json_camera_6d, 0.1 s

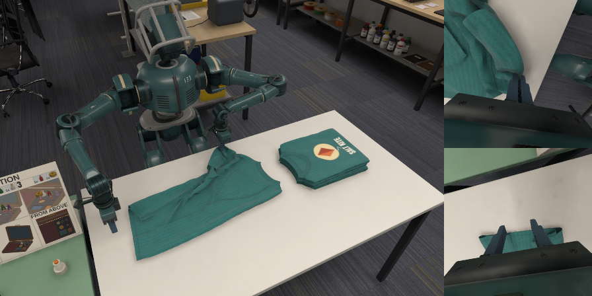R -405 279 1201, 0 75 66, -43 -60 68, 51. L -4 -1 1563, 1 75 66, -42 -60 68, 3. Base. Camera 1084, -1 -75 -66
{"right": {"position": [-0.405, 0.279, 1.201], "rotation": [-0.904, 0.284, -0.320, -0.428, -0.597, 0.678], "gripper": 0.051}, "left": {"position": [-0.004, -0.001, 1.563], "rotation": [-0.905, 0.286, -0.314, -0.425, -0.598, 0.680], "gripper": 0.003}, "base": [0.000, 0.000, 0.000]}

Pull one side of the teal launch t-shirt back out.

{"right": {"position": [-0.405, 0.279, 1.201], "rotation": [-0.904, 0.284, -0.320, -0.428, -0.597, 0.678], "gripper": 0.051}, "left": {"position": [-0.006, 0.004, 1.574], "rotation": [-0.906, 0.285, -0.314, -0.424, -0.598, 0.680], "gripper": 0.040}, "base": [0.000, 0.000, 0.000]}
